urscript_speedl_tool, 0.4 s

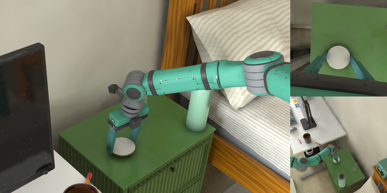R 16 1108 1224, -11 99 13, 77 0 64, 88. Camera 1139, 5 59 80, 100 -9 0

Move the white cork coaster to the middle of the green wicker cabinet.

speedl(in_tool([0.027, 0.065, -0.006, 0.00, 0.00, 0.00]), a=5)
rq_move(87)
